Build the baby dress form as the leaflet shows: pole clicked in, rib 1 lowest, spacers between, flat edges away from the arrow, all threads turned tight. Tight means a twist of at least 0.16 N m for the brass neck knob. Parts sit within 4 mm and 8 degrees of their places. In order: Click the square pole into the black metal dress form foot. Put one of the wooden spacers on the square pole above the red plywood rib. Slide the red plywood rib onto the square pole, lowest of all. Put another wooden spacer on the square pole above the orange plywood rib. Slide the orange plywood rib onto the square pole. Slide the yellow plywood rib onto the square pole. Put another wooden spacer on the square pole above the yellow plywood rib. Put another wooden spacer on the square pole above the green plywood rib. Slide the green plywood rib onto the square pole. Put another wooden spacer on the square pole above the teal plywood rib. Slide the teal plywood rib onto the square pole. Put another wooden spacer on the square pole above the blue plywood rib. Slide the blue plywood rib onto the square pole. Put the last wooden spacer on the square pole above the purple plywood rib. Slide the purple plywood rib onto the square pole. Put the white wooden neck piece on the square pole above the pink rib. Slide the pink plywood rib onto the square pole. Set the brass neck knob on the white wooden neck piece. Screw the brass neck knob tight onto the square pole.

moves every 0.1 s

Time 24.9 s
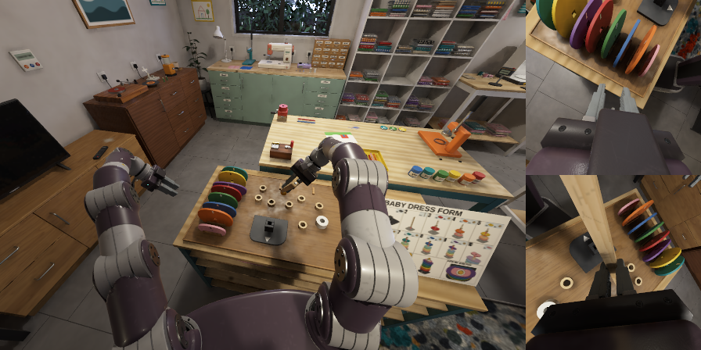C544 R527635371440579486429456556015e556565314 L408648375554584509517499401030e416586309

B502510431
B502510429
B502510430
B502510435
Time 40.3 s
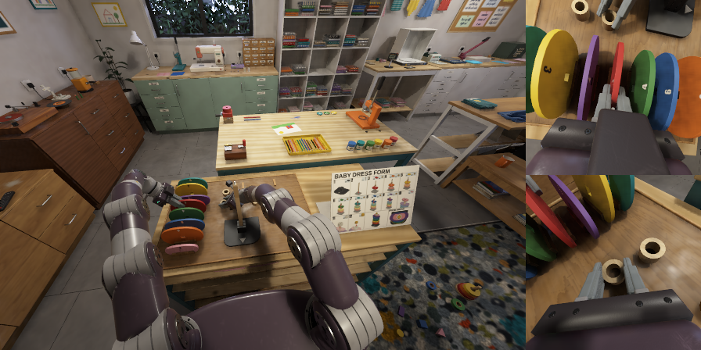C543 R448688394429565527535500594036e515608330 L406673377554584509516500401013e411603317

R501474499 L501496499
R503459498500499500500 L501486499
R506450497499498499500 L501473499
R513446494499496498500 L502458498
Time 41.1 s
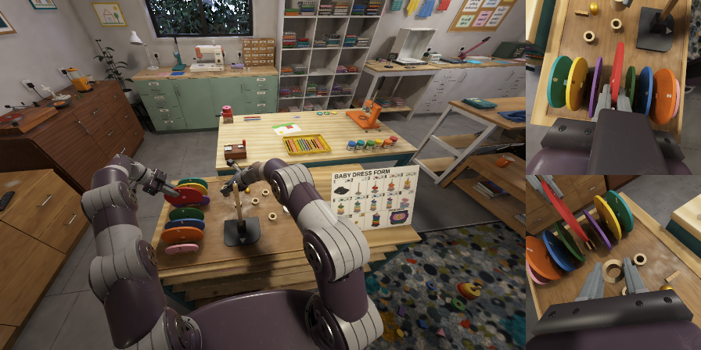C544 R458653389430569520528500596036e522576323 L408649376556581516514510402013e413583311

R526451484499495495500 L518467485524503497500
R526452484499495495500 L521470482526502498500
R526453484499496494500 L521471480526501500500
R526453484499496494500 L522471480526501501500
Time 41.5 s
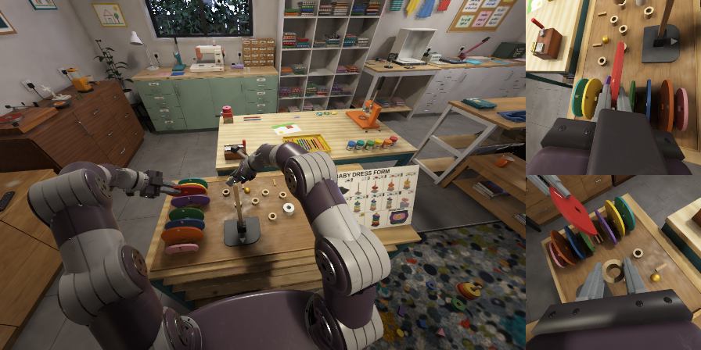C543 R467635384433573516522499598036e529561316 L415638371557572539512540409013e419561298

R526453483499497494500 L523470479527500501500
R526454481499497494500 L524470478527500501500
R526454479499497494500 L525470476526499502500
R526455476499496493500 L525470476526498503500
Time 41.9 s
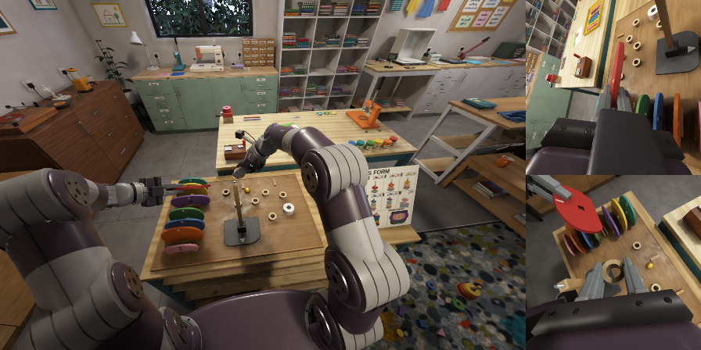C543 R479614376440579513518497598036e535550305 L425624361554551567510575435013e427549283

R524457471498496493500 L525471477527497504500
R522461464497496493500 L525472478527497504500
R519466461496496493500 L525472477526496504500e517491478
R515473464496497494500 L525471476526496504500e517493480
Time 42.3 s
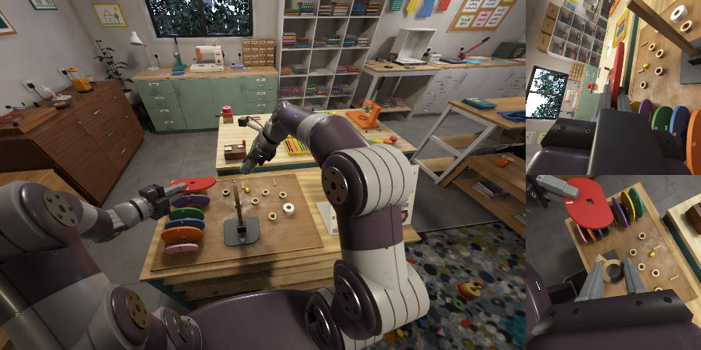C543 R488598363447584508512498599036e539542293 L436613352547525585507595468013e436544272

R511482472497497495500 L524471476525496505500e515496482
R506491484 L520476480521496504500e513498487
L515482485516497503500
R500499499499500500500 L508491492509499502500
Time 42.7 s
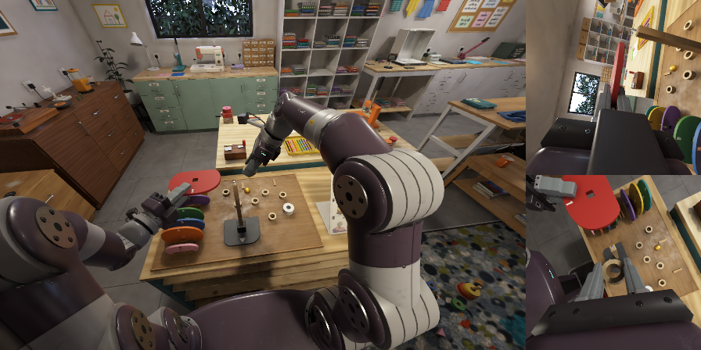C543 R490594356450587505510500600036e541540288 L444603344540502592501600498013e442542266

R500499500
hold
hold
hold
hold
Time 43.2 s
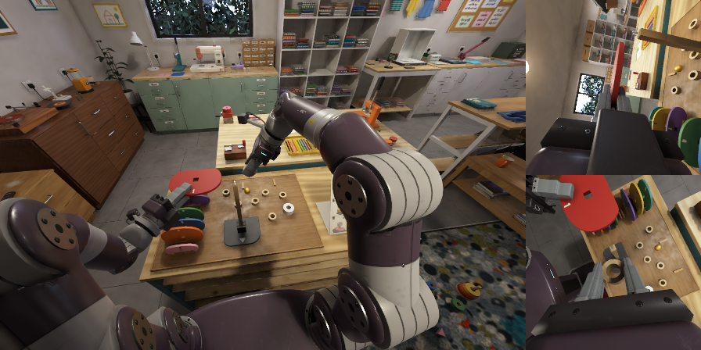C543 R490594356450587505510500600036e541540288 L445602344540500591500600500013e442542266

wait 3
R500500499
L501499500
hold
hold
L500499499
L502499499
L510499500
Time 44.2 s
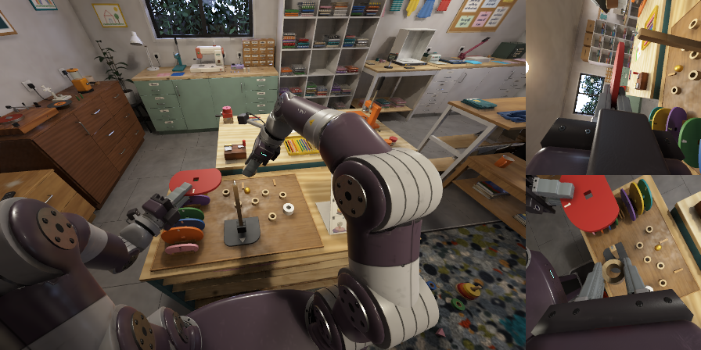C543 R490594356450587505510500600036e541540288 L445602344540500591500600500013e442542266

L520500502
L534500504
L545499505500500499500
L552499506
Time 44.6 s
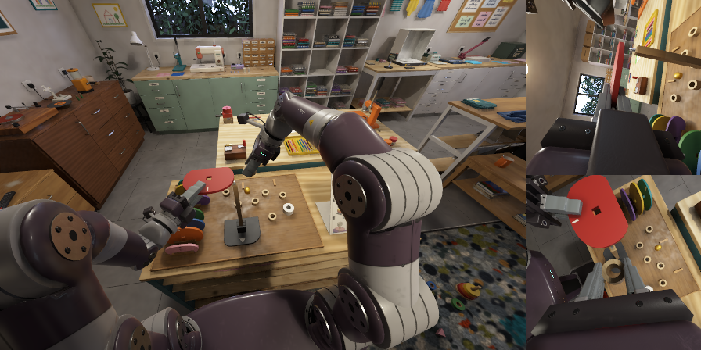C543 R490594356451587505510500600036e541540288 L457603347540499592501600500013e448542265

L550500505500500500500
L540500503
L528500501
L515499500
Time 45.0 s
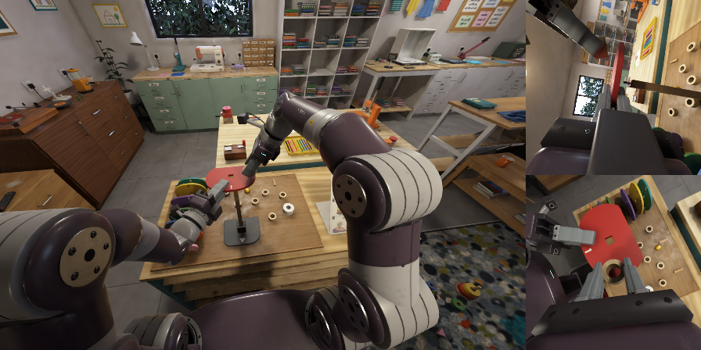C543 R490594356450587505510500600036e540540288 L474603349539500592501600500013e453542265

L505499500
L501499499
hold
hold
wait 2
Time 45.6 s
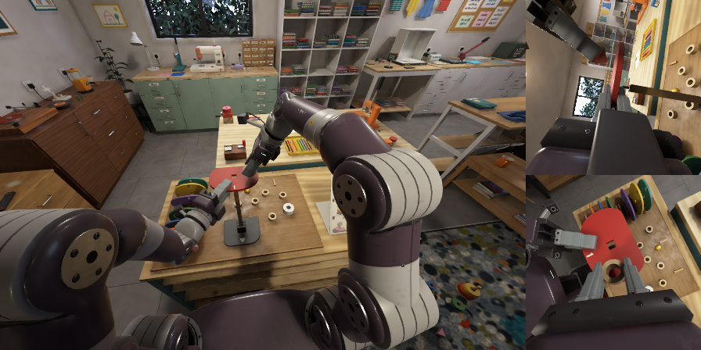C543 R490594356450587505510500600036e541540288 L475603349540500592501600500013e454542265

L500503499
R499499499 L499508499
R495501500501500503500 L499513499
R490504500501500508500 L499515498500499500500
